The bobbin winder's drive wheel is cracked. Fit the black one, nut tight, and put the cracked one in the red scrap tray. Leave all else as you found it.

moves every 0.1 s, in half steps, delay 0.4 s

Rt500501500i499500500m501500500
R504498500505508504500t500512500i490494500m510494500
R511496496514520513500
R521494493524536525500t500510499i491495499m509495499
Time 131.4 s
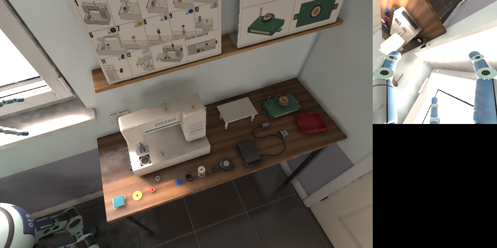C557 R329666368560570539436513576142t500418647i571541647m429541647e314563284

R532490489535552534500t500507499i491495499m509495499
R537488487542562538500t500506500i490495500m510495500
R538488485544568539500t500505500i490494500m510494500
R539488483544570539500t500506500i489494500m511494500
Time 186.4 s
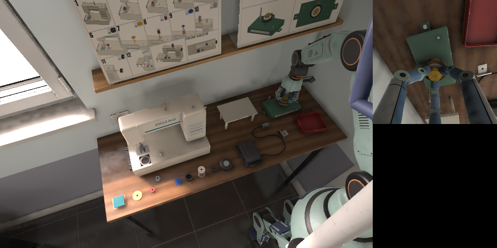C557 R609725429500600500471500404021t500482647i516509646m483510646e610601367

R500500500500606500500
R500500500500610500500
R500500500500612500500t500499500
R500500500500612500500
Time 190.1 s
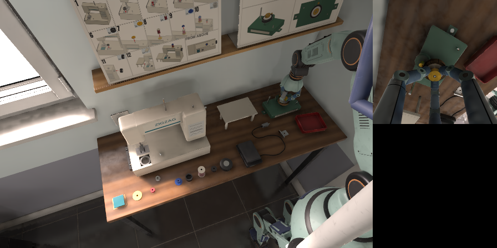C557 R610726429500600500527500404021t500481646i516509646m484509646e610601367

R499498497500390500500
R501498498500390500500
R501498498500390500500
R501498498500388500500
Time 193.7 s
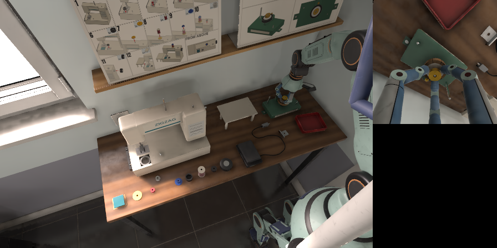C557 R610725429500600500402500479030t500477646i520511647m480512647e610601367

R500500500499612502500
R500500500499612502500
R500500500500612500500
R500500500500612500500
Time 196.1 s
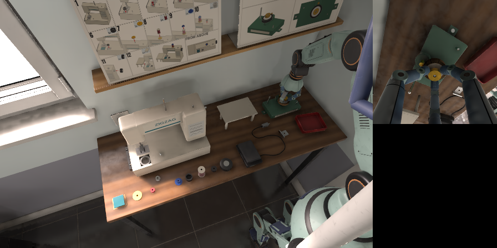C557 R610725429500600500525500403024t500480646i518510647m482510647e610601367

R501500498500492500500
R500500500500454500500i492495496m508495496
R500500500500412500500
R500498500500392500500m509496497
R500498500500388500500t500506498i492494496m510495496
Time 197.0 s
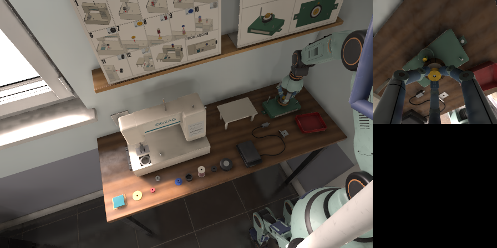C557 R610725429500600500578500437021t500481646i516509646m483509647e610601367

R500500500500388500500
R498500499500388500500
R498498499500390500500
R500498500500388500500
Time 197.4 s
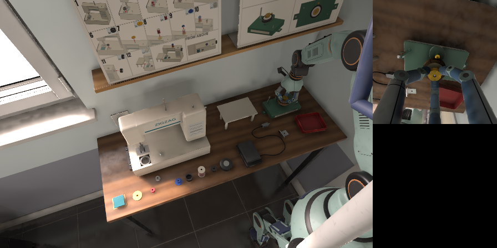C557 R610725429500600500599500516021t500481646i516509646m484509646e610601367

R501500498500388500500
R501498498500388500500
R500498500500390500500
R500500500500388500500
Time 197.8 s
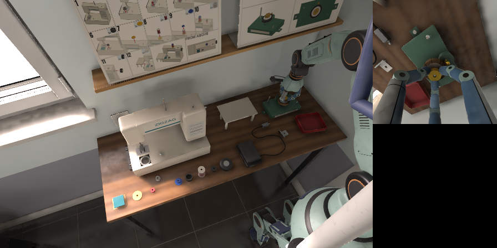C557 R609725429500600500554500584021t500482646i516509646m484509646e610601367

R500498500500388500500
R500498500500390500500
R501500498501388498500
R501498498501388498500
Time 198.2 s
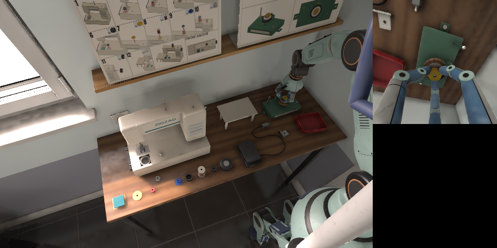C557 R609725429500600500474500597021t500482646i516509646m484509646e610601367

R500498500500390500500
R500498500500390500500
R500498500500388500500
R500498500500388500500i491492495m511493495
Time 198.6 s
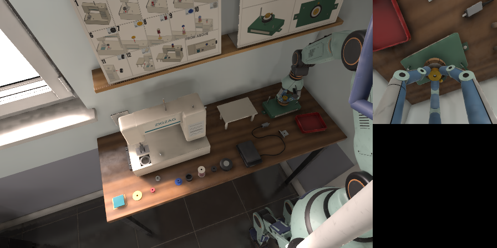C557 R609725429500600500411500545021t500482646i516510646m484510647e610601367

R500498500500388500500
R500498500501388498500
R500500500501388498500
R500498500500396500500t500506497i493494496m508495496
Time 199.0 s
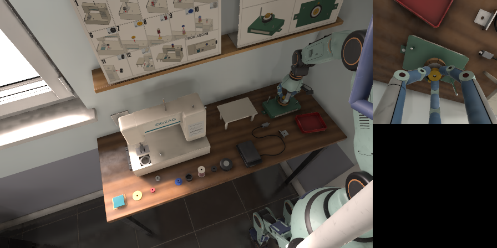C557 R609725429500600500406500465021t500482646i516509646m484509647e610601367

R502500501500434500500t500502499i497498499m503498499
R502500501500482500500t500499500i501501500m499501500
R500500500500542500500t500497500i503502500m497502500
R500500500500588500500t500496500i504502500m497502500
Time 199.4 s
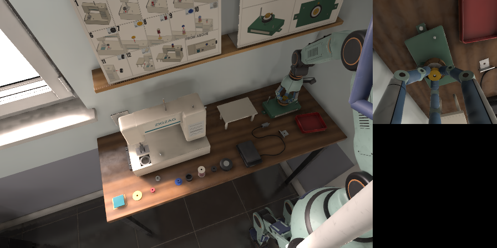C557 R609725429500600500462500407021t500481646i516509646m484509647e610601367

R500500500500608500500
R500500500500612500500m498501500
R500500500500610500500
R500500500500610500500
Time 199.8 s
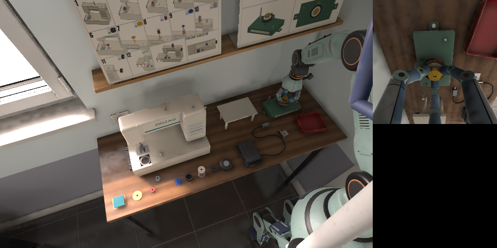C557 R609725429500600500460500408026t500479646i518510647m482511647e610601367

R500500500500612500500
R500500500500610500500
R500500500500612500500
R500500500500610500500
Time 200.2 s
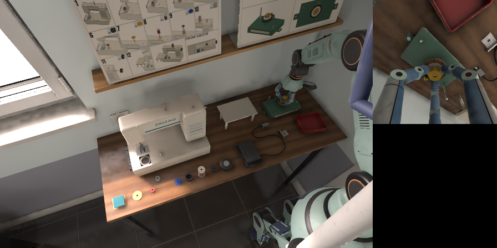C557 R610725429500600500405500468031t500477646i520512647m480512647e610601367

R500500500500612500500
R500500500499612502500
R500500500499612502500
R500500500500612500500
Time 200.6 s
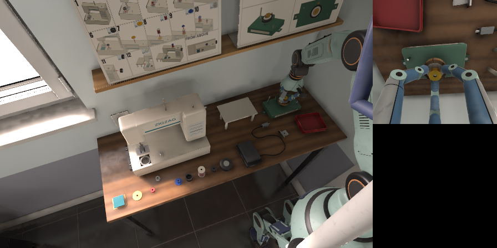C557 R610725429500600500413500549031t500477646i520512647m479512647e610601367

R500500500500610500500
R500500500500602500500t500504501i495497500m505497500
R500500500500566500500
R500500500500526500500t500505500i495497500m505497500
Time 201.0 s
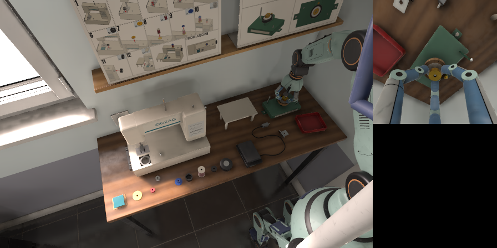C557 R610725429500600500478500598031t500477646i520512647m479512647e610601367

Rt500502499i498499499m502499499
Rt500504498i494497497m506496497
Rt500507496i490495494m510494494
Rt500508497i490494495
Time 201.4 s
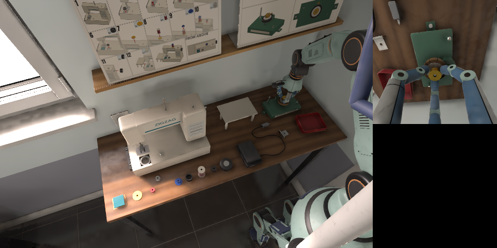C557 R610725429500600500537500593024t500480647i517510647m483510647e610601367

R500500500500492500500m510494495
R500500500500454500500t500507497
R500500500500412500500
R500500500500392500500i490494495
R500498500500388500500t500508497m511495495
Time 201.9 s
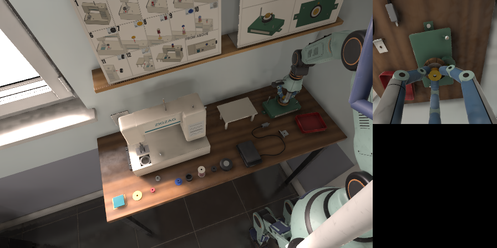C557 R610725429500600500536500593021t500481646i516509646m484509646e610601367

R500498500500388500500
R500500500500388500500
R500500500500388500500i490493495
R500500500500388500500
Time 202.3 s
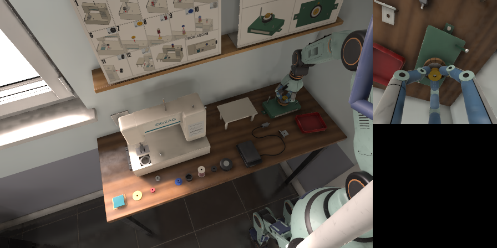C557 R610725429500600500464500593021t500482646i516510646m484509646e610601367

R500500500500390500500
R500500500500390500500
R500500500500388500500
R500500500500388500500
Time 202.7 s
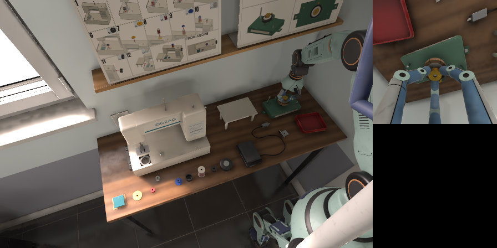C557 R609725429500600500407500536021t500482646i516510646m484509646e610601367

R500500500502390501500
R500500500502390501500
R501500498500388500500
R500498500500396500500
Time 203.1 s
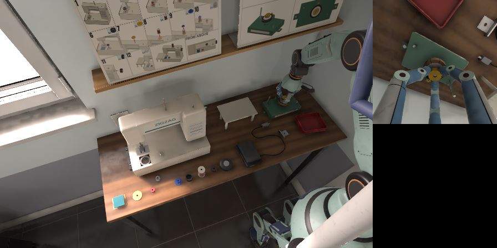C557 R609725429500600500411500455021t500482646i516510646m484509646e610601367

R500496500500434500500
R500492500500478500500
hold
hold
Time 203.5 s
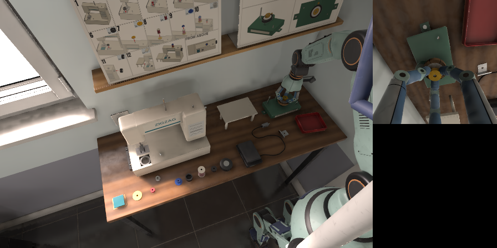C557 R609725429500600500472500404021t500482646i516509646m484510646e610601367

hold
R503488499500502500500
R505478498500508500500
R519484498500526500500
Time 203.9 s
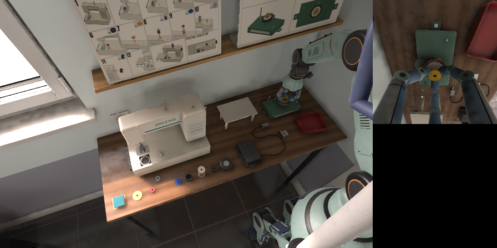C557 R609724429500600500481500402021t500482646i516509646m484510646e610600367

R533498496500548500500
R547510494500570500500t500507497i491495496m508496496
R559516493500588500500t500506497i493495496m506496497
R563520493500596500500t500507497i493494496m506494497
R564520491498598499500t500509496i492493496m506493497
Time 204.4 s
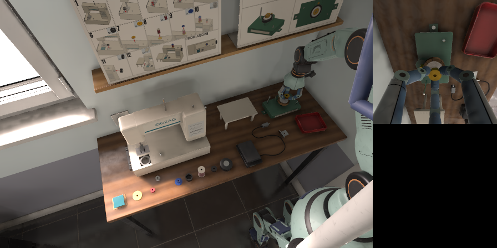C557 R612721429500600500468500405021t500481647i516509646m485509646e612599365

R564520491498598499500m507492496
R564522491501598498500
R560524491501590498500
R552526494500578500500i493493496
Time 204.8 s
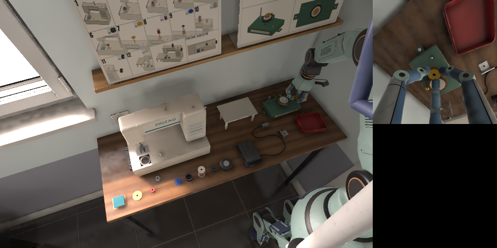C557 R625725427499600500417500445020t500480647i515509646m486510646e619600367

R539534497500558500500
R526542497500538500500
R512544499500518500500t500508496i495493497m505493497
R503540499501506498500t500507497i497495498m503494498
